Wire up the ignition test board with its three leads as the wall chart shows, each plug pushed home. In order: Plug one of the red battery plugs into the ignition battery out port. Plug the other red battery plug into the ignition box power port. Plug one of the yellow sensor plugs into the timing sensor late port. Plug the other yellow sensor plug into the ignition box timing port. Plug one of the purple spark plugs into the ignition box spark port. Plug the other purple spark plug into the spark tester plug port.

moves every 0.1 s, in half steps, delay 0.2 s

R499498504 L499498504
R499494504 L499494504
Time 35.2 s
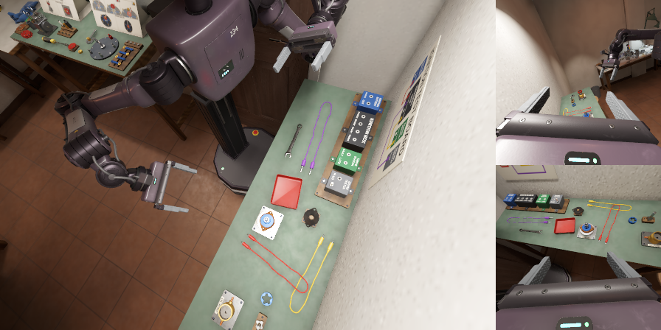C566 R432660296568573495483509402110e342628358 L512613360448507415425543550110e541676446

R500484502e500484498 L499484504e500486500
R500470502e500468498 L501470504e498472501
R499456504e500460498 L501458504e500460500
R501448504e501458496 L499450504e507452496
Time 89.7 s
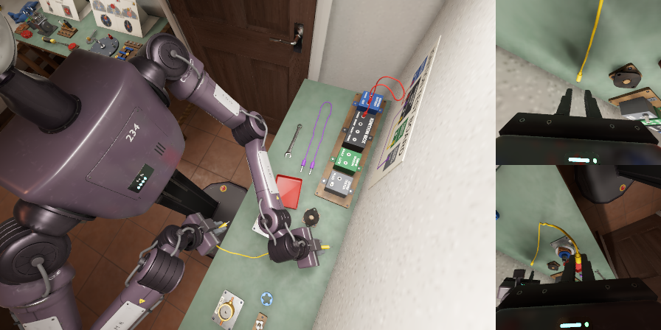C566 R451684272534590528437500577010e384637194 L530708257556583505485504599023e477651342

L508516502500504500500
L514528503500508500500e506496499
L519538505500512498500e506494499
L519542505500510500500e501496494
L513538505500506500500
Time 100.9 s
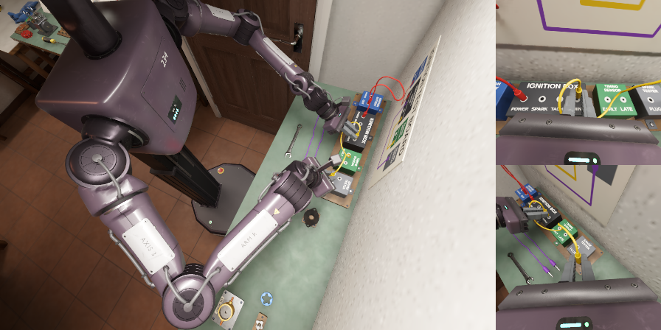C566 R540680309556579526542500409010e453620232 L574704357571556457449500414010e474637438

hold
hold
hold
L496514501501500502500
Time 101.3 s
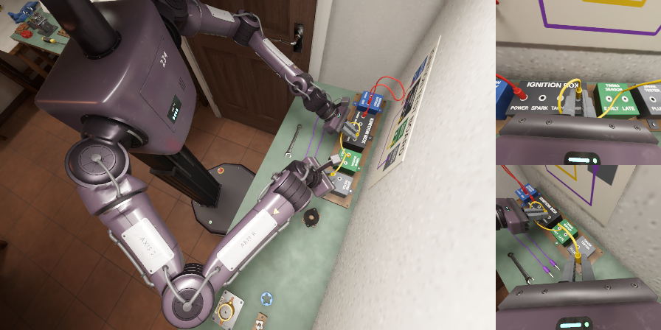C566 R540680309556579526542500409010e453620232 L574704357572555458449500414010e474638438

L495526503503500505500
L493534504505500505500
L490540506506502508500
L490548508508502510500
L489554510
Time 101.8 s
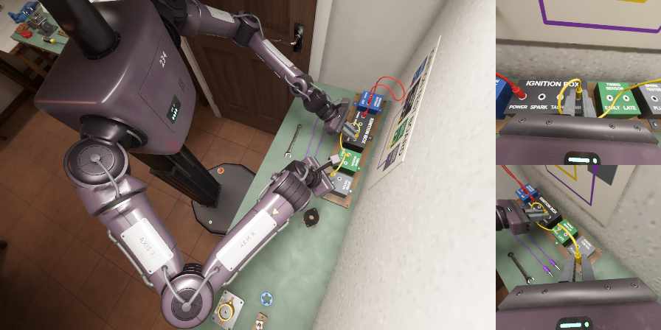C566 R539680309556579526542499409010e453620232 L574706357572555458449500414010e474638437

L488552509507500512500
L487552511509500512500
hold
hold
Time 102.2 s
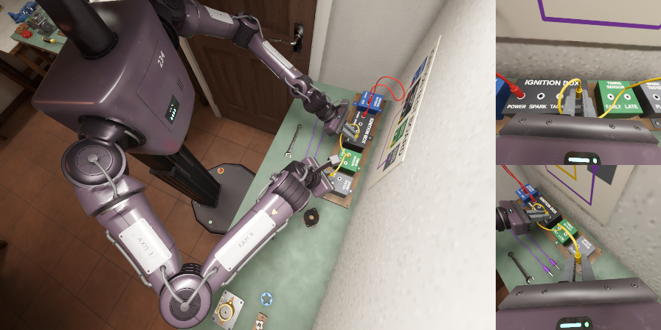C566 R539680309556579526542499409010e453620232 L574707357572555457449500414010e474639436

L489542510508500510500
L492530508504500509500
L493520504503500507500
L495510503503500505500
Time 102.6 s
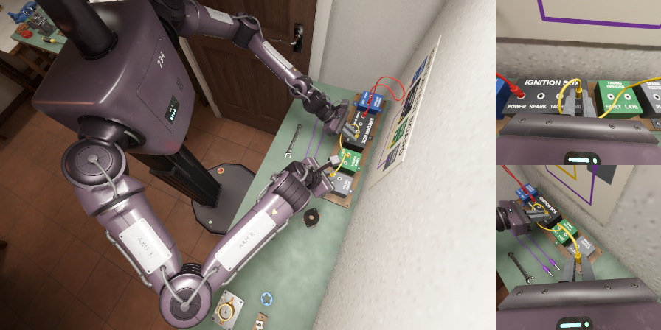C566 R540680309556579526542500409010e453620233 L574707357572555457449500414010e474639436

L496504501501500502500
L498500501
L498494500500498500500
L498492500
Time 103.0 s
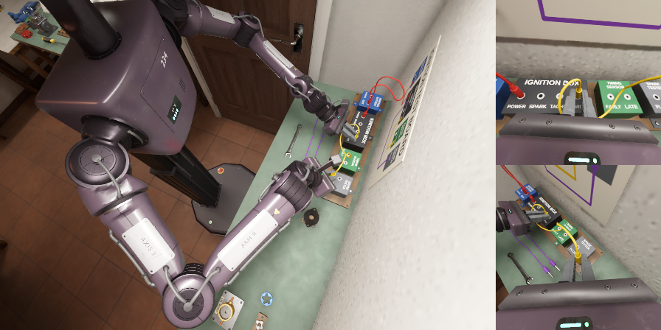C566 R540680309555579526542500409010e453620232 L574707357571556458449500414010e474638437

L498490500498500500500
hold
hold
L498492500499500498513
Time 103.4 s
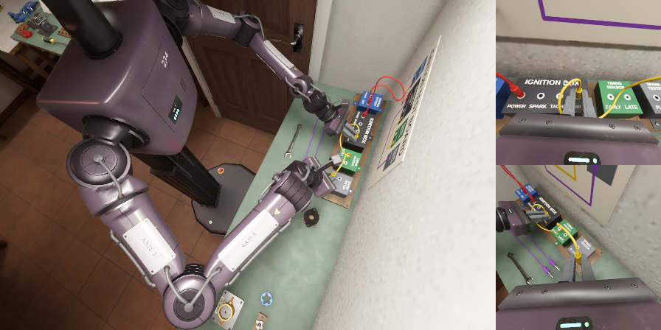C566 R540680309555579526542500409010e453620232 L574707357571556458449500414010e474638437

L498494500
hold
hold
hold
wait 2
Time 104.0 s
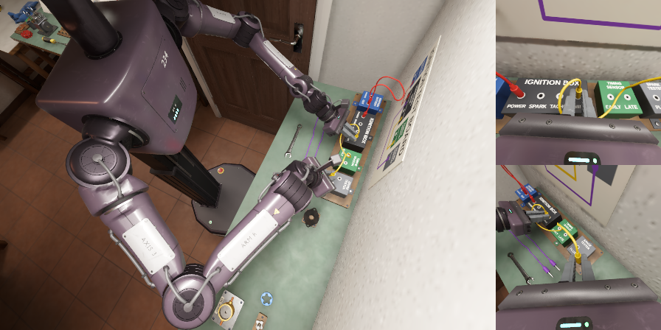C566 R540680309555579526542500409010e453620232 L574707357571556458449500414010e474638437

hold
hold
L498504501
hold
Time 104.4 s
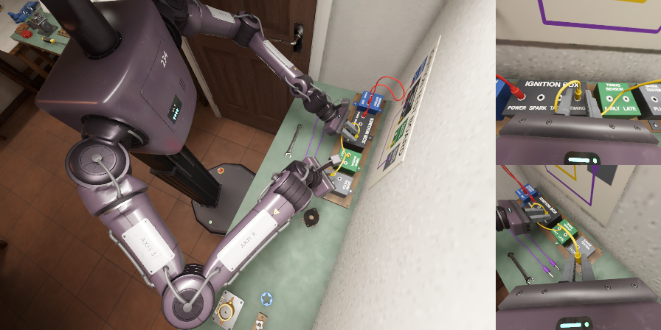C566 R540680309556579526542500409010e453620232 L574706357572555457449500414023e474638437

hold
hold
L488490505
L476482513
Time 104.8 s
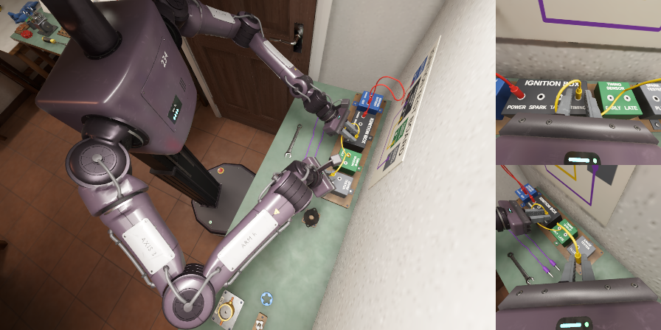C566 R540680309555579526542500409010e453620232 L574707357572555457449500414023e474639437

L461468528
L446454539
L437440551
R499500504500502500500 L434430560503500505500
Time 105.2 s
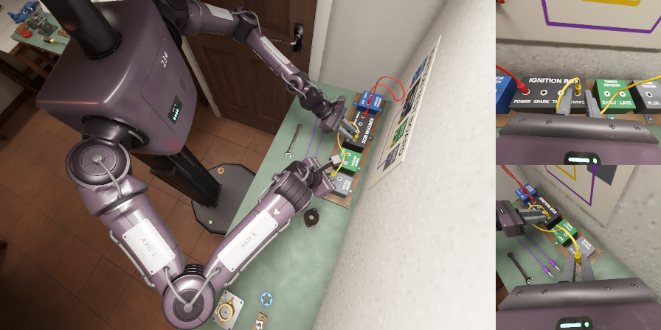C566 R540680309555579526542500409010e453620232 L568701361572555458449500414023e469634447

R510508517499512496500 L439428566510500519500
R527518535500522490500 L447430568517502531500
R545528560502534484500 L454440563521502534500
R558536577501544480500 L460452556520500529500
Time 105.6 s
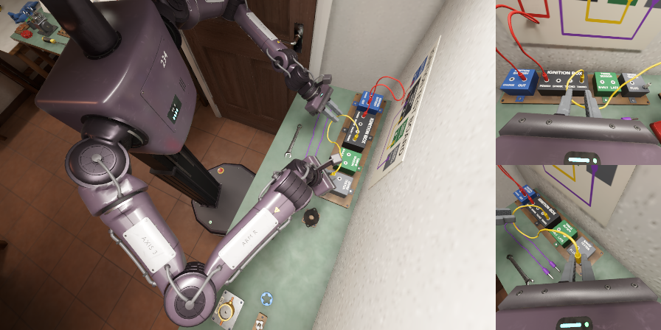C566 R542681311559578522537498407010e456623236 L554686374566564460449499414023e462619462

R557538579501546478500 L472466539512500519500
R550536567504542476500 L485480519506500510500
R539534544504536476500 L490492506503500505500
R530532521503528480500
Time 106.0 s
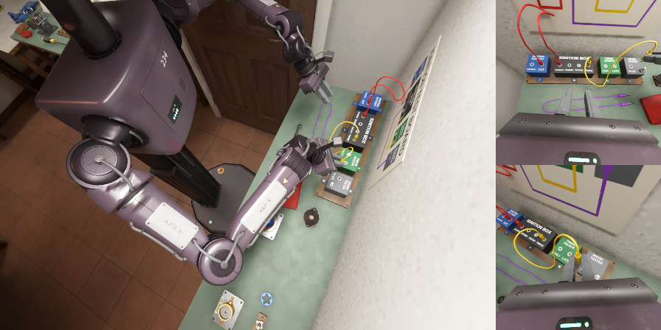C566 R554690327573568502506497400010e467631256 L547678385554578468449500414023e461612465

R519524507504520484500
R511516498502512490500
hold
hold
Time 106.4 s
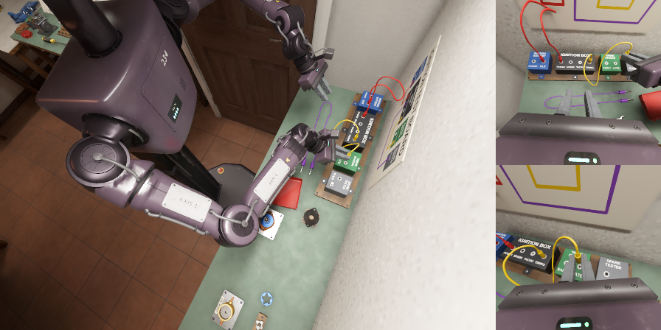C566 R561696332580558488486499401010e472632267 L546677385552579469449500414023e462612465

hold
R498498500
R498500500
R498504500502500499500
R499510498
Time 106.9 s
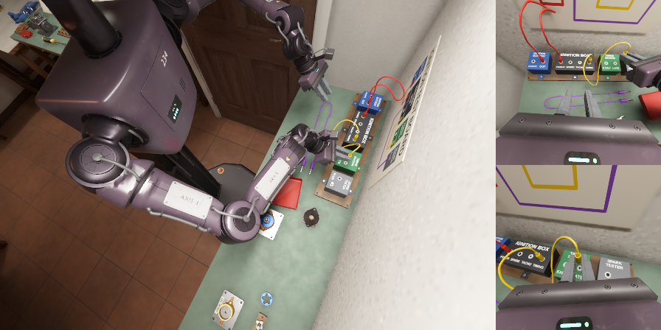C566 R561697332581558488485499401010e472632267 L546677385552579469449500414023e462612465

R499514498
R498516500
R496518499
R497516497
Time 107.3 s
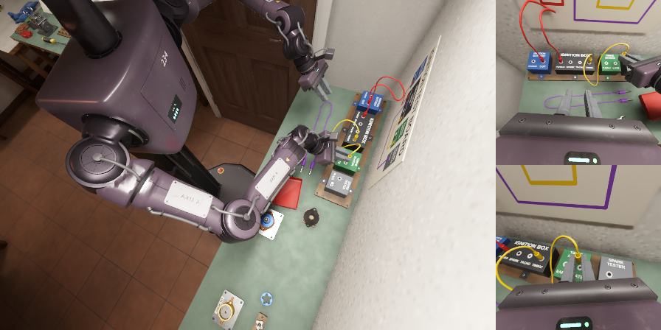C566 R561699332581557488485500401010e472632268 L546677385552579469449500414023e462612465

R497512497
R499508498
R498508500
R496508499
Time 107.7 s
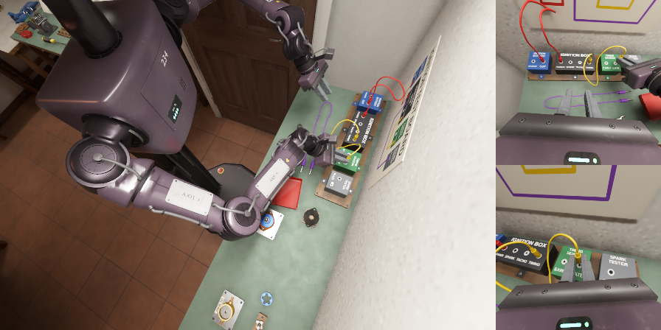C566 R561703332581557488485500401010e472633270 L546677385552579469449500414023e462612465

R496510499
R496510499
hold
R498506500
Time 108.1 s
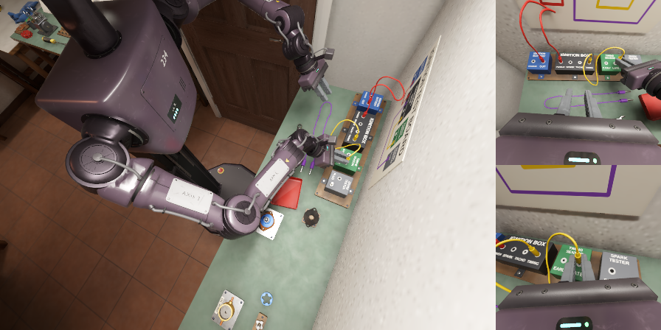C566 R561704332581557488485500401010e472633271 L546677385553579469449500414023e462612465

hold
hold
R499516498499500504500
R497528495499498506500
R497532493497498505500
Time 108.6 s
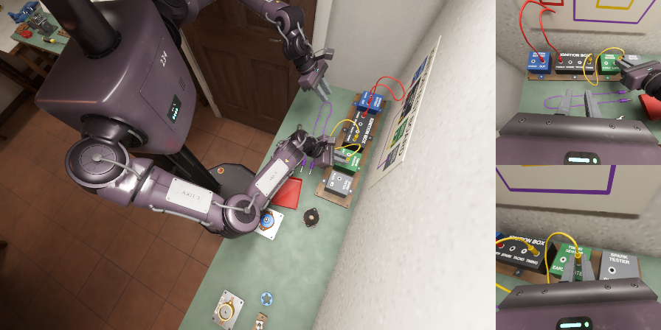C566 R561705332581557488485500401010e472634271 L546677385552579469449500414023e462612465

R496540491496498507500
R496538491496498507500
R496540491
R496542491
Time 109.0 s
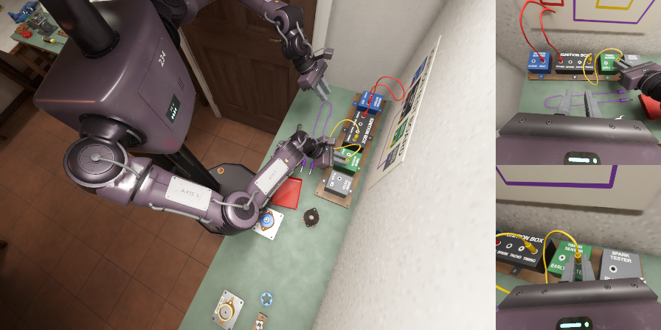C566 R561707332581557487485499401010e472634273 L545677385553579469449500414023e462612464

R496542491497498512500
hold
hold
R496534491498498510500
R496526493
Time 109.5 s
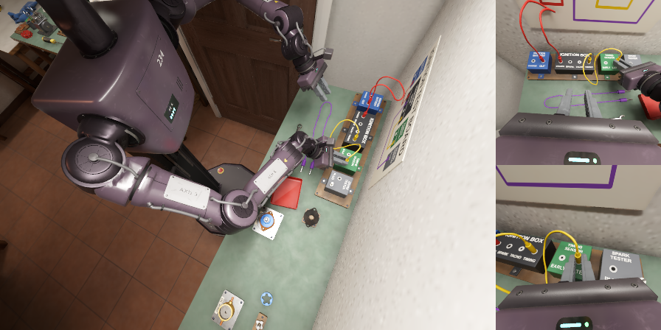C566 R561707332582556487485499401010e472634273 L545677385553579469449500414023e462612464

R497518495500500508500
R497510497503500505500
R497506497
R496502499501500502500
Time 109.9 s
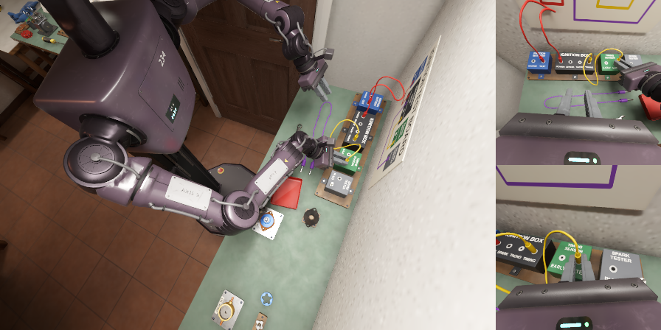C566 R561707332582556487485500401010e472634272 L546677385552579469449500414023e462612464

R498498500502502500500
R498494501
hold
hold
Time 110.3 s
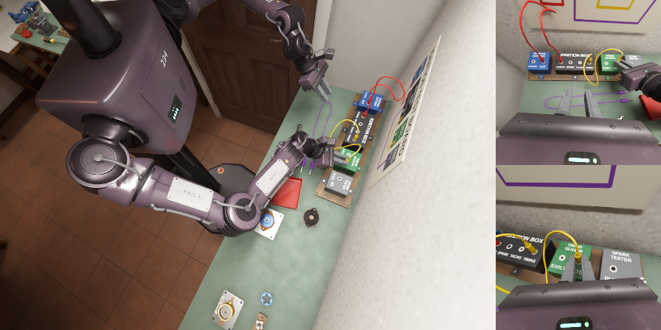C566 R561707332581557487484500401010e472634272 L546677385552579469449500414023e462612465

R498494501502500499513
R498496501
hold
hold
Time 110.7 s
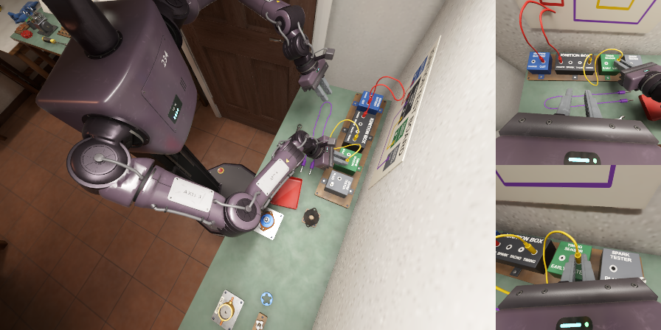C566 R561707332581557487484501401016e472634272 L546677385552579469449500414023e462612465

hold
hold
R497500495
hold
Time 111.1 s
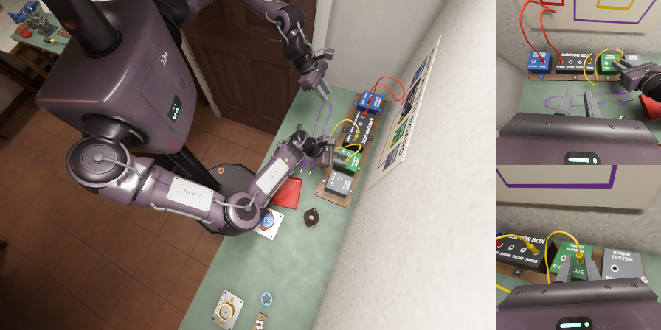C566 R561707333581557488484501401023e472634272 L546677385552579469449500414023e462612465

hold
hold
R485494501 L498498500500500500505
R471488499
R448474494 L497500497500498500500
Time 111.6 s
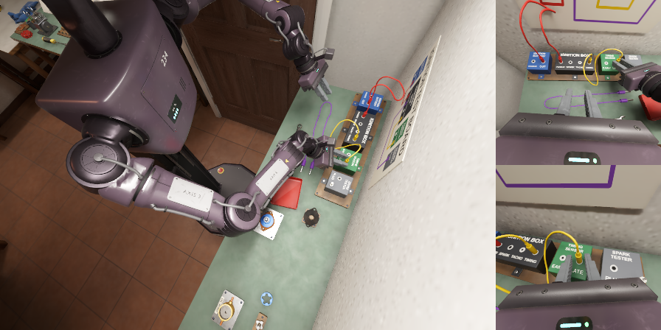C566 R561707332581557488484501401023e472634271 L546677385552579469449500414023e462612465

R429458487500500502500 L493504496497496503500
R415444478500500508500 L484518490490486514500
R409436468503500515500 L475534486483474527500
R412434463502500517500 L467546474479464538500
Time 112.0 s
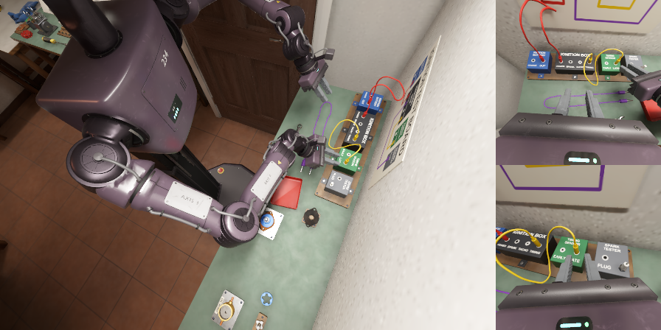C566 R549700331580558488484501401023e469632260 L546678385551580469451497413028e462613464

R419436460500500516500 L464550461475456543500
R427440462502500517500 L464548450477450546500
R432444465503500515500 L466542443478450548500
R441454470499500512500 L468536435478450548500
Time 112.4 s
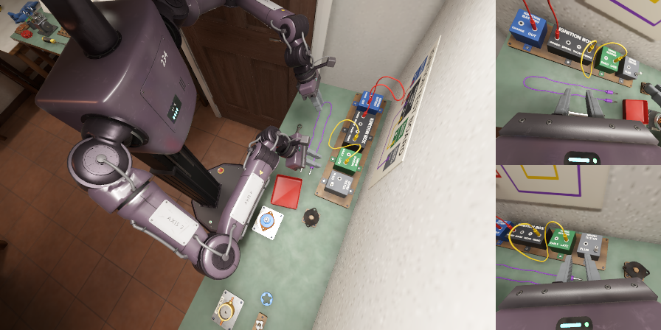C566 R530686324572568489485500401023e452639246 L539689378536587467484471406028e468621457

R455466475500500510500 L471534431481448547500
R471480485501500506500 L473532430485448548500
R483490492 L475528430487450548500
L479528433487450548500
